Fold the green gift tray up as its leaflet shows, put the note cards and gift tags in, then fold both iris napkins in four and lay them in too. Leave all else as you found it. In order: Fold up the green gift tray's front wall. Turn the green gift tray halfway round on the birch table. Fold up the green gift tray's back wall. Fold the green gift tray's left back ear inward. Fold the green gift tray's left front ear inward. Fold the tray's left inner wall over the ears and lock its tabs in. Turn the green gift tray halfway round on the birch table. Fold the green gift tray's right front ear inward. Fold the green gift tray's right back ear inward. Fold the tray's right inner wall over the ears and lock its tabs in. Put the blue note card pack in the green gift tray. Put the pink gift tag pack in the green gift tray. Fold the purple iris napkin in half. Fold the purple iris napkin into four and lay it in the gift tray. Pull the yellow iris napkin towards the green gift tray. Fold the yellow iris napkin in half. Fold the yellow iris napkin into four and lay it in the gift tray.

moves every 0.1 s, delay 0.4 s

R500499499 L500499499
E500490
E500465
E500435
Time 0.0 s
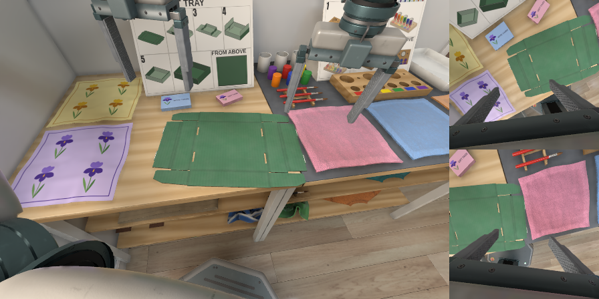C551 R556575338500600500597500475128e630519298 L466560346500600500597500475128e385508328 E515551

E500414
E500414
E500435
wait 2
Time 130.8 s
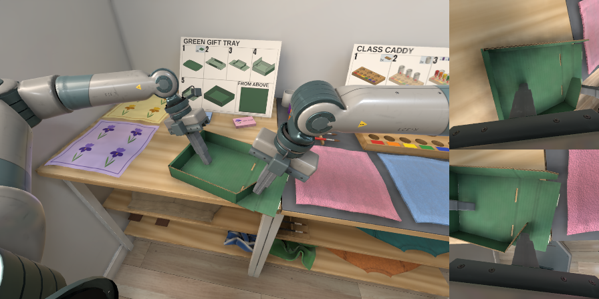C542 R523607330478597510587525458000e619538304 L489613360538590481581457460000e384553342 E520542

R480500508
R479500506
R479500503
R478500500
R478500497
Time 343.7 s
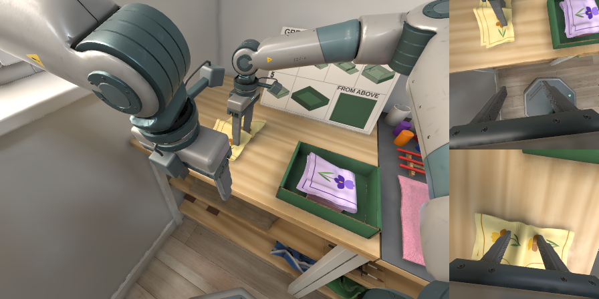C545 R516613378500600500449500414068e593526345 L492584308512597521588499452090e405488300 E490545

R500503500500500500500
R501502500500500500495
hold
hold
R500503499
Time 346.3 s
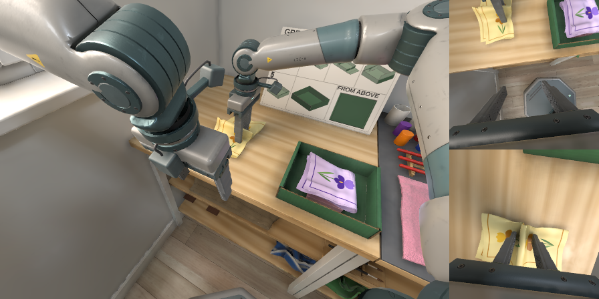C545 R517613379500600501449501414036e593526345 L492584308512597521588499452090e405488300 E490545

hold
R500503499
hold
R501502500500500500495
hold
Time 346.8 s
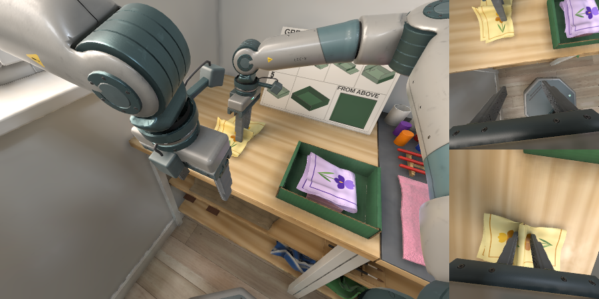C545 R517613379500600500449500414031e592526346 L492584308512597521588499452090e405488300 E490545

hold
hold
R500502499501500500496
hold
hold
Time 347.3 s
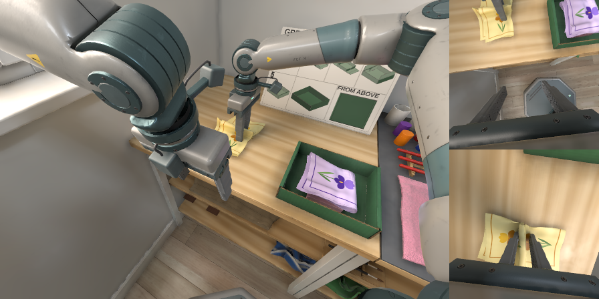C545 R517613379500600500449500414027e593527346 L492584308512597521588499452090e405488300 E490545

hold
R501503500500500499494
hold
R501502500
R500502499500500500500
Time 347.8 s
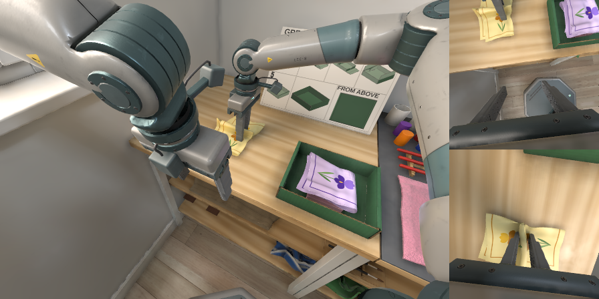C545 R517613379500600501449501414023e593526345 L492584308512597521588499452090e405488300 E490545

R500502499500500500495
hold
hold
R501503500
R501503500500500500493
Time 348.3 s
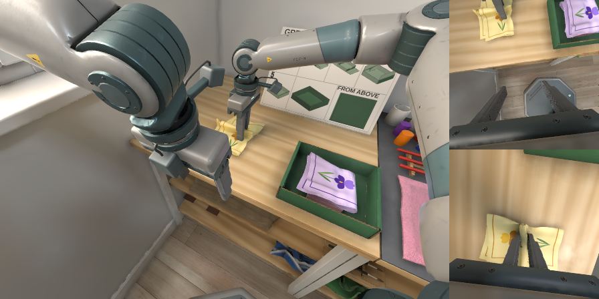C545 R517613379500600500449501414014e593527346 L492584308512597521588499452090e405488300 E490545

R501502500500500500493
R500502499500500500495
R500503499500500500495
R500503499500500500495
R500502499
hold
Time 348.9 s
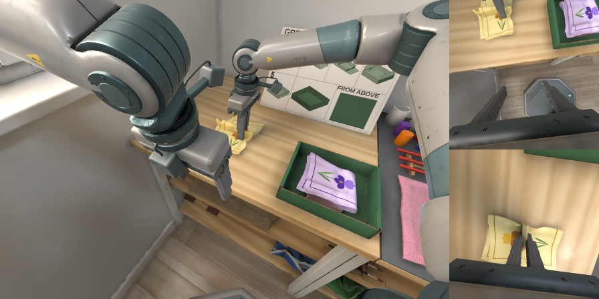C545 R517613379500600500449500414010e593527346 L492584308512597521588499452090e405488300 E490545

hold
R500503499
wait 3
R500501499
R500499499
R500492499
R500484499
R500477499501499500500
R500474498
R500473498500498499500
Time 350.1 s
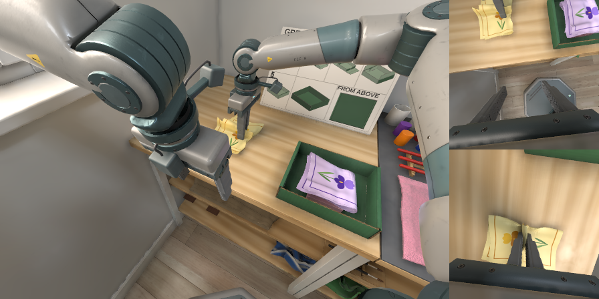C545 R517613379500600500449500414008e593526345 L492584308512597521588499452090e405488300 E490545

R500473498500497499490
R500474497499496500500
R500474496500496500500
R501473495500496500500
R501473494500497500500
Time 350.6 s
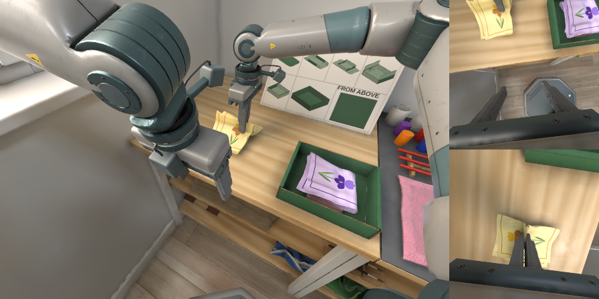C545 R517604379500600501450501413003e593522344 L492584308512597521588499452090e405488300 E490545

R502473494500497500500e500487494
R502474494500497500500
R502474493500496499500
R502475492499496499500
R501483494
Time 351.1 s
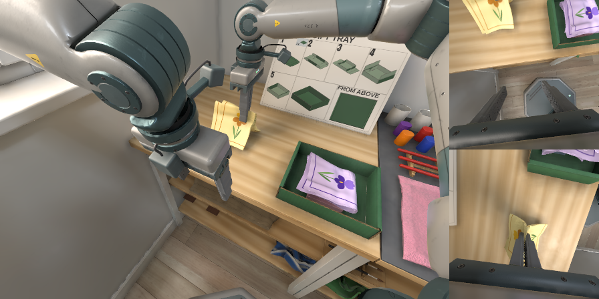C545 R518592378500600501456501410003e594517342 L492584308512597521588499452090e405488300 E490545

R500491497500499500500
hold
hold
hold
hold
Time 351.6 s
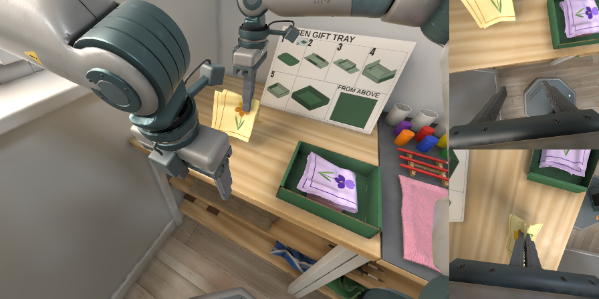C545 R519581375501600500460500408003e595511339 L492583308512597521588499452090e405488300 E490545

hold
R502498496500494500500
R505498493500487500500
R507498491500482500500
R508498490500481500500
R508498490500482500500
R508498490500482500500
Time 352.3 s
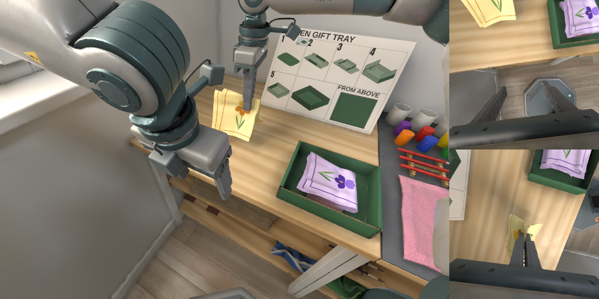C545 R519581374501600500467500406003e596512338 L492583308512597521588499452090e405488300 E490545

R508498490500482500500e509502497
R509498490499481500500
R509498489499481500500
R509499489500482500500
R509499489501482500500
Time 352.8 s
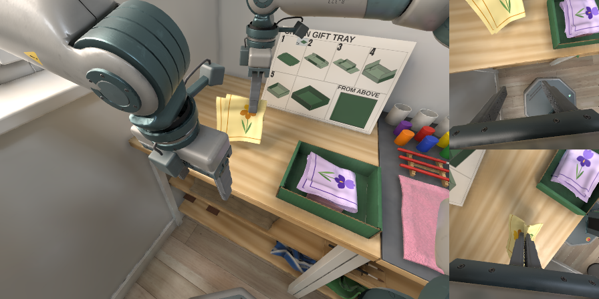C545 R523580370500600500495501400003e601514337 L492583308512597521588499452090e405488300 E490545

R509499489502482501500
R509500489502482502500
R510500489502482502500
R510501489502482502500
R510501489502482503500e519506491
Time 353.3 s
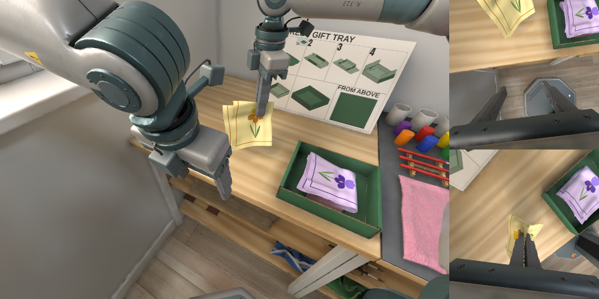C545 R527580366500600501524501403003e607515335 L492583308512597521588499452090e405488300 E490545

R511501489503482503500
R511501488503482503500
R512502488503482502500
R512503488502482502500
R513503488502482502500
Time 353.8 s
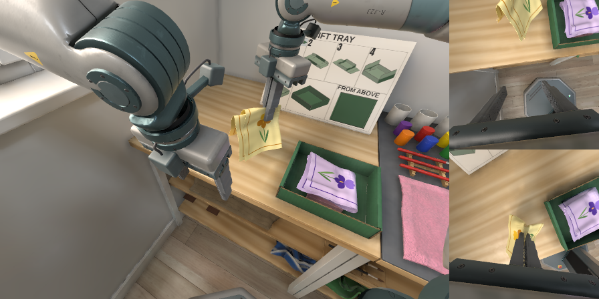C545 R532581361495600504550506414003e616518331 L492583308512597521588499452090e405488300 E490545

R513502487503483503500
R514502487505485505500
R515503487506489506500
R517504488506491508500
R518504488507492508500
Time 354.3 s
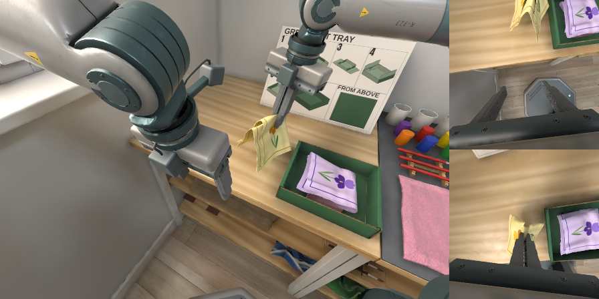C545 R538582356489599507572512432003e626524326 L492583308512597521588499452090e405488300 E490545

R519505487507492508500
R519505487507492508500
R520506488507492508500
R520506488507492509500
R519506488506495509500
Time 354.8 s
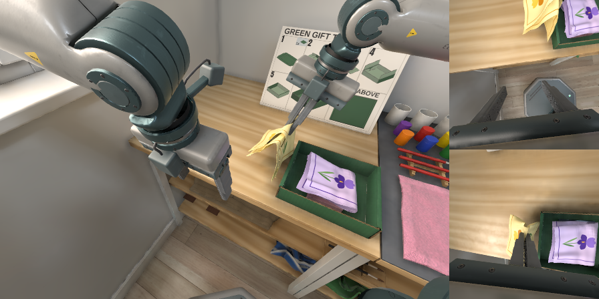C545 R546585351476596514579528446003e641532314 L492583308512597521588499452090e405488300 E490545

R518507488506497509500
R518508488505499508500
R518509489505500509500
R518509489505500509500
R518509489505500509500
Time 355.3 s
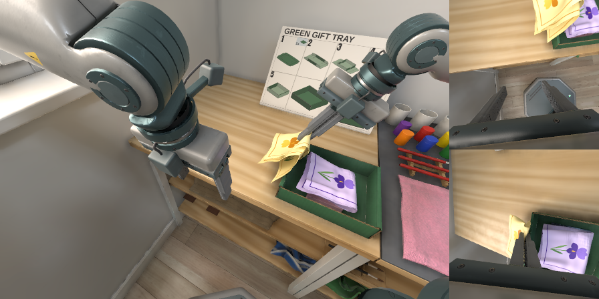C545 R555588346462590521579544457003e655543296 L492583308512597521588499452090e404488300 E490545

R518509489505500508500
R518509489504500507500
R518509489504500507500
R518509489504500507500
R518509488504500507500e504517455
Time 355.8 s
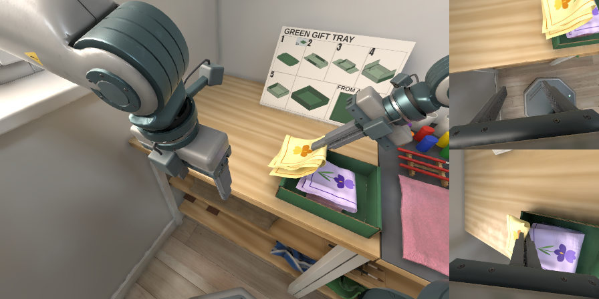C545 R563593342450582528572557462003e664553274 L492583309512597521588499452090e404488300 E490545

R518509488503500506500
R519510489503500505500
R519511489502500504500
R519512488502500503500
R517510489502500503500
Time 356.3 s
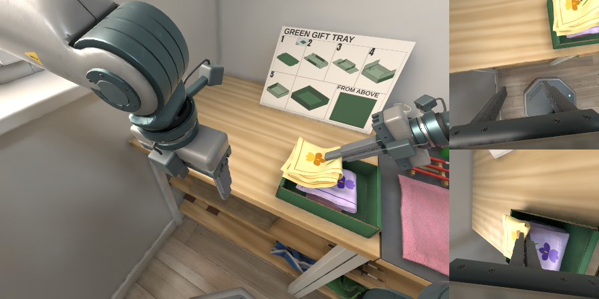C545 R572597337441574532565567465003e667560253 L492583309512597521588499452090e404488300 E490545

R512507492
hold
hold
hold
hold
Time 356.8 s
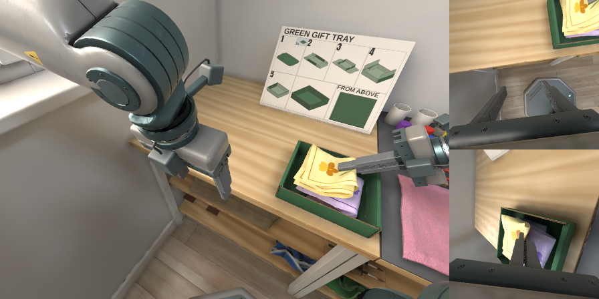C545 R580602333437570534562572467003e667564240 L492583309512597521588499452090e404488300 E490545

R498497500500500500512
R497496501500500500523
R496495501
R496495501
R498494499
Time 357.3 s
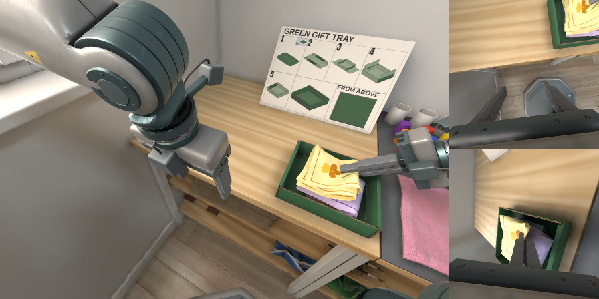C545 R580602333437570534561572467005e667565238 L492583309512597521588499452090e404488300 E490545

R500494498
R504492496
R507490495
R510488494e498507493
R511486492
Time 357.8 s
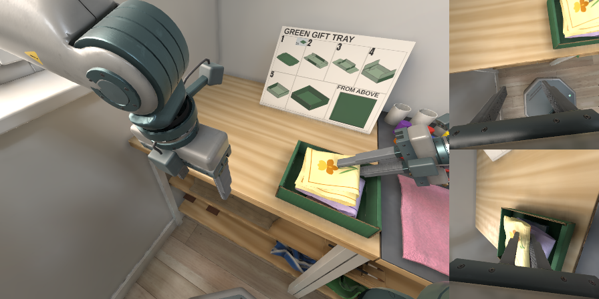C545 R580601333437570534561572467026e667564239 L492583309512597521588499452090e404488300 E490545

R513484492
R514482491
R515481490
R514481490500500499503
R509483492497500495500
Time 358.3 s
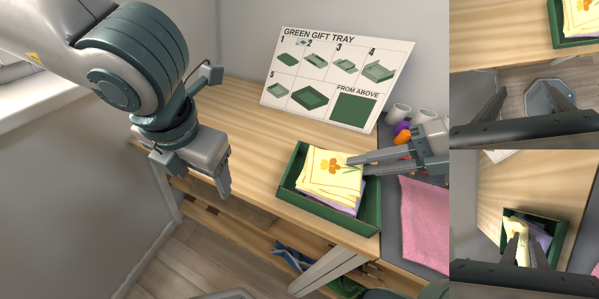C545 R584596331437570534561572467026e666567235 L492583309512597521588499452090e404488301 E490545

R503486495494500490503
R497488496492500486500
R495489497492500485503
R496489496492500485500
R497489496493500486500
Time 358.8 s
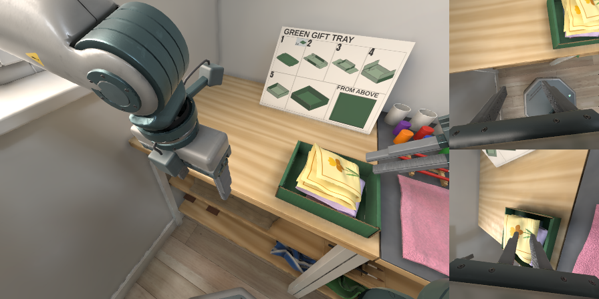C545 R590589328439572533564569466032e666567232 L492583309512597521588499452090e404488301 E490545

R498491497495500491500
hold
R499498499
hold
hold
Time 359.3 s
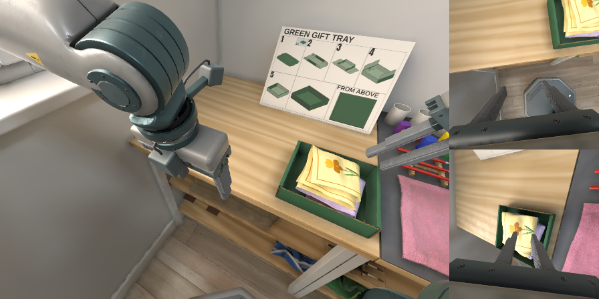C545 R589584326458588523577548458035e668558252 L492584309512597521588499452090e404488300 E490545

hold
hold
hold
R498499499
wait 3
R496499500497506499503
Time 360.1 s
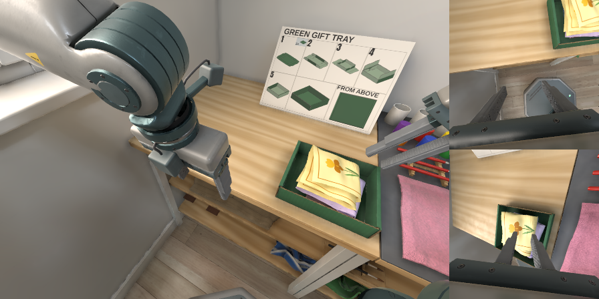C545 R588583326459588522578547458035e668558253 L492583309512597521588499452090e404488300 E490545

R493498502494513498507
R490498504491518497500
R490498505491519497503
R490499504491519497500
R490499503491519497503
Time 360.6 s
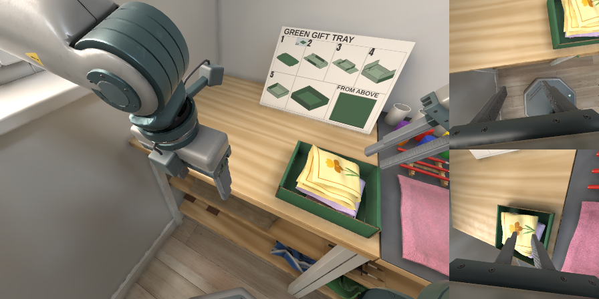C545 R587583327460589522576546454042e667557254 L492583309512597521588499452090e404488301 E490545

R490499503491519497500
R490499503491519497503
R490499502491519498500
R490499501491519498503
R490500501491519498500
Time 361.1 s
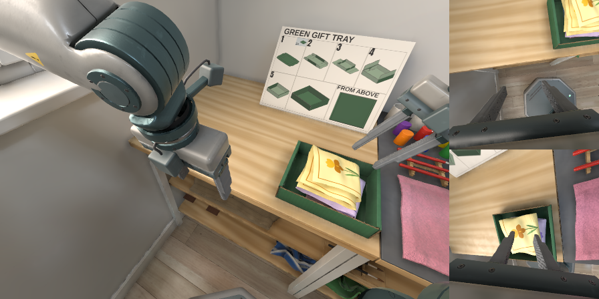C545 R583583329472594519558532425048e665552270 L492583309512597521588499452090e404488300 E490545

R490500501491518497503
R490500502492519497500e489489527
R489500502494519497503
R490501502495520496500
R490502501496520496503
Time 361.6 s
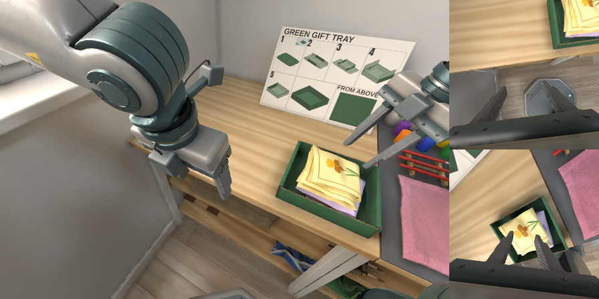C545 R579583330480597512534518408057e661548284 L492583309512597521588499452090e404488300 E490545

R490504501496520496500
R490505501496520496500
R490506500496521496500
R490507500496521497505
R490508500496520497500
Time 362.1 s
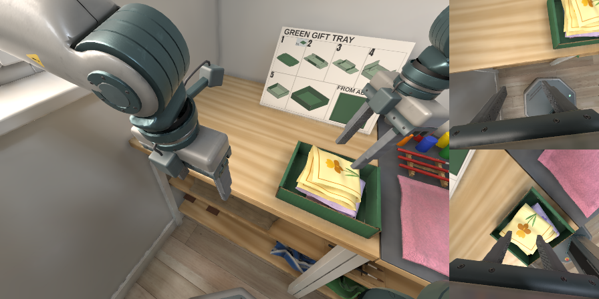C545 R574585331489599508504509400063e656544295 L492584309512597521588499452090e405488300 E490545

R490508500496520496500
R490509499495520496500
R490509499496519496500e487494518
R492512499497513498500
R496513499499506499503
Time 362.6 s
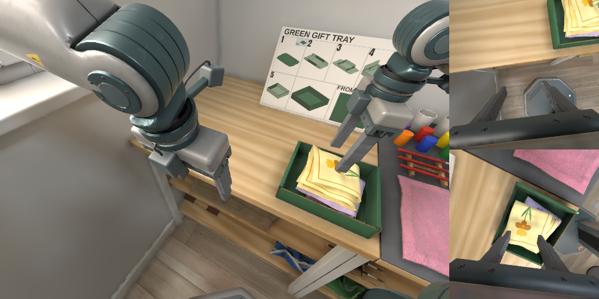C545 R570589332497600504472503404068e650542304 L492584309512597521588499452090e405488300 E490545

R498516499
R499516499
R499516499
R499516499
R499516499
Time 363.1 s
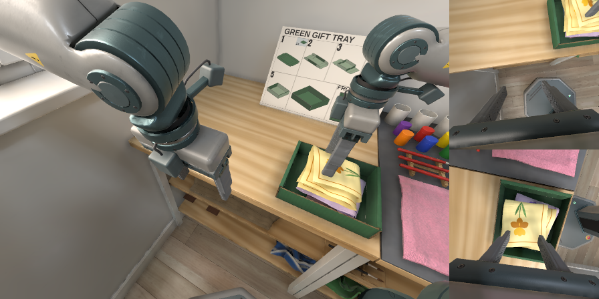C545 R568594332501600500456500410071e647541309 L492584308512597521588499452090e405488300 E490545

R499516499501500500497
R499516499
R499515500
R499510499
hold
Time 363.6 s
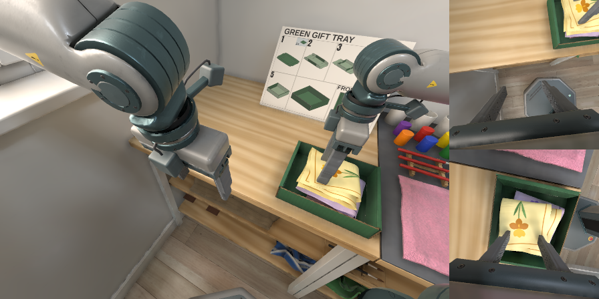C545 R567602332501600500456500410071e648545309 L492584308512597521588499452090e405488300 E490545

hold
R499500499
R499500499500500500503
hold
hold
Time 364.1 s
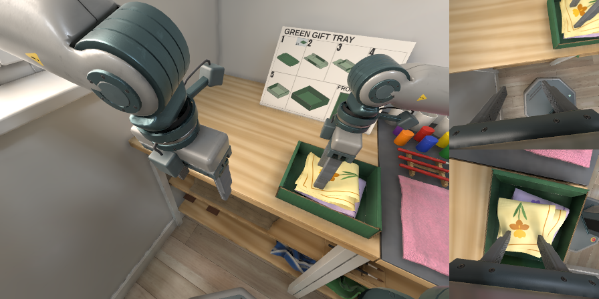C545 R567607332501600501456501410068e648547309 L492584309512597521588499452090e405488300 E490545

R500499499500500500497
hold
hold
hold
R499500499
R499501499
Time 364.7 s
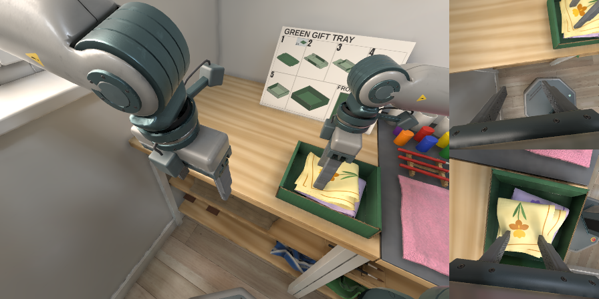C545 R567607332501600500456501410068e648547309 L492584309512597521588499452090e405488300 E490545

hold
R499501499500500500503
hold
R500501499
R500501500500500500497
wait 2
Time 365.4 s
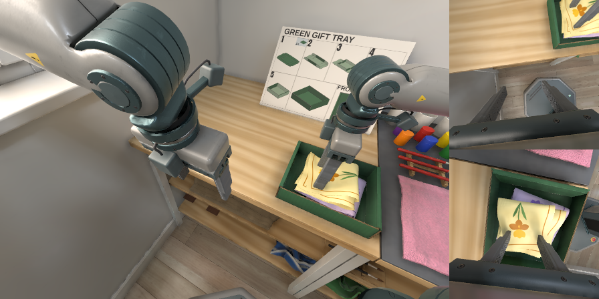C545 R567607332501600500456501410071e648548309 L492584309512597521588499452090e405488300 E490545

R499501499
hold
R499501499
R499501499500500500503
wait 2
R499501499
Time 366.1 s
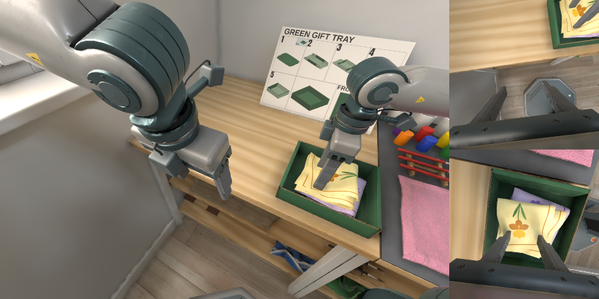C545 R567608332501600500456501410068e648548309 L492584309512597521588499452090e405488300 E490545

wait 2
R500494499
R500486499
R500481499500500500497
R500479499
R501479498500500500490
R503479497
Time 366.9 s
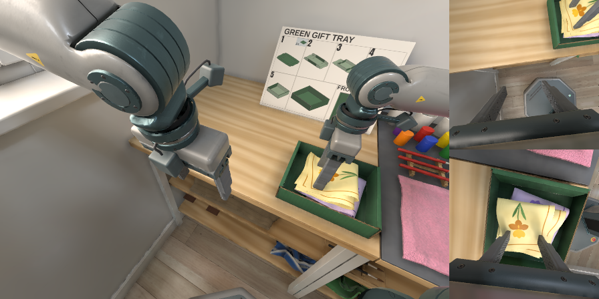C545 R567607332500600500456501410071e648548309 L492584309512597521588499452090e405488300 E490545

R506480496499500500510
R509480496
R512481495
R512483494500501500500
R509488495
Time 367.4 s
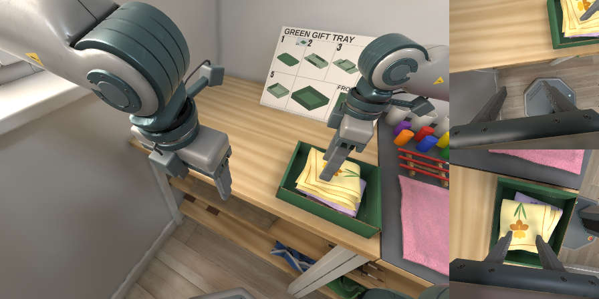C545 R569597331500600500456500410067e648544308 L492584308512597521588499452090e405488300 E490545

hold
hold
hold
R505501497500500500497
R512502494500500500495
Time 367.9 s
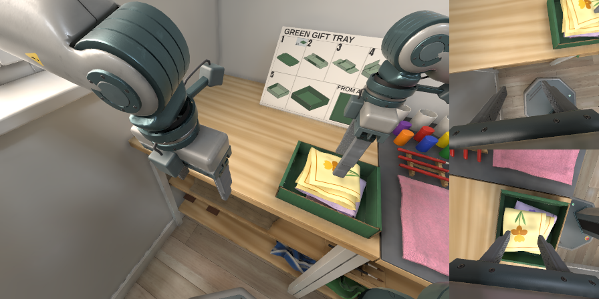C545 R573591330500600500455500411070e651543304 L492583309512597521588499452090e405488300 E490545

R516504492
R516506492
R513508493
R511508495
R508509496
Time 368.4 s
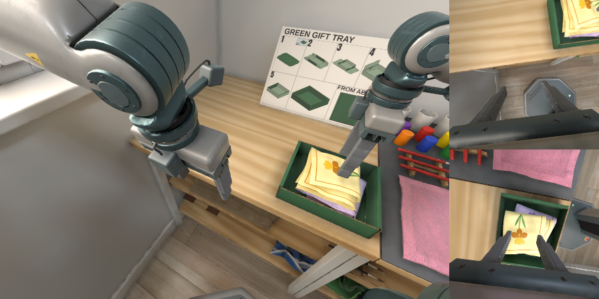C545 R577592329500600500455499411065e654545300 L492584309512597521588499452090e405488300 E490545

R505509497
R503511497
R502513498
R502515498
R501516498
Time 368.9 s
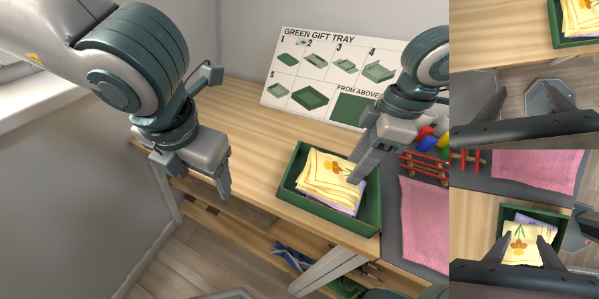C545 R582596327500600499455499411065e657548293 L492584309512597521588499452090e404488300 E490545

R501517498
R500517499500500500497
R500512499
hold
hold
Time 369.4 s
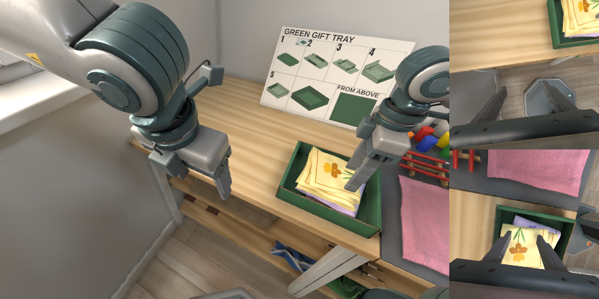C545 R583603326500600499455499411065e658550292 L492584309512597521588499452090e404488300 E490545

hold
hold
R499499499500500500503
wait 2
R500499499501500500497
hold
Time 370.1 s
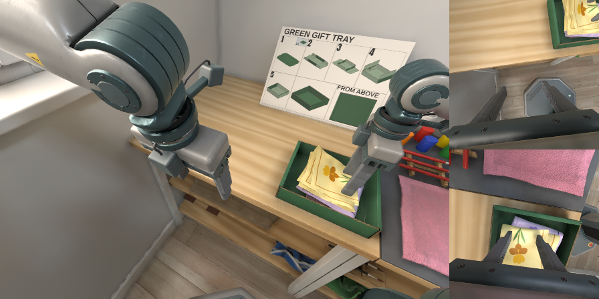C545 R583607326500600499455499411062e659551291 L492584309512597521588499452090e405488300 E490545

hold
hold
hold
hold
R499500499500500500503
